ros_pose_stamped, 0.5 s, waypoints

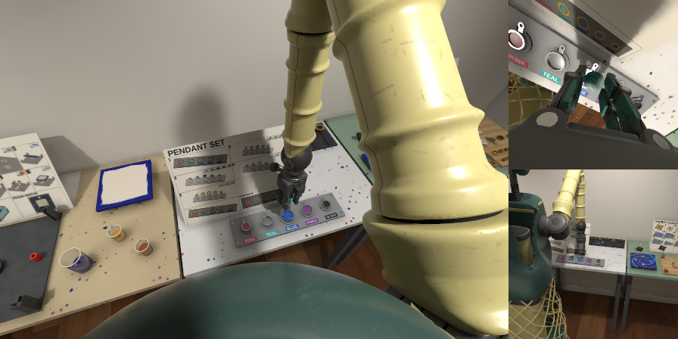R 516 -260 918, 0 -1 -100, 27 -96 1, 33. Base. Head -16 51. Camera 124 -22 1638, 60 -17 -78, -28 -96 0
pose: {position: {x: 0.5162, y: -0.2597, z: 0.9184}, orientation: {x: 0.991, y: 0.134, z: -0.003, w: 0.004}}
gripper: {position: 0.0326}
base: {forward: 0.0000, left: 0.0000, turn_left: 0.000}
head: {pan: -0.282, tilt: 0.892}

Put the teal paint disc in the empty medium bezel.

pose: {position: {x: 0.4942, y: -0.1839, z: 0.8871}, orientation: {x: 1.000, y: 0.011, z: -0.006, w: -0.001}}
gripper: {position: 0.0268}
